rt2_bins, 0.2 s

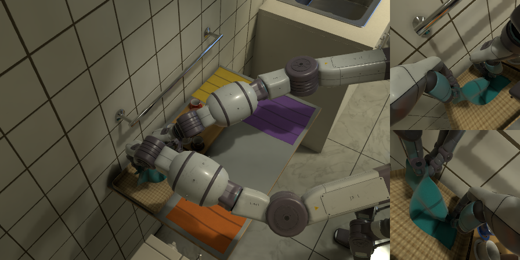R 968 211 24, 1 0 -100, 100 -7 1, 1, tips 22 50 151, 30 71 153, 6 73 153. L 990 345 112, 0 0 -100, -90 43 0, 0, tips 22 -48 152, 29 -68 155, 6 -65 153. Base. Camera 507 987 1278, 24 -58 -78, -94 -35 -2

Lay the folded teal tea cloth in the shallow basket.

0 128 128 128 128 128 128 255 128 129 128 128 127 127 128 127 128 128 128 128 128 128 128 255 128 128 128 128 128 128 128 128 128 128 128 128
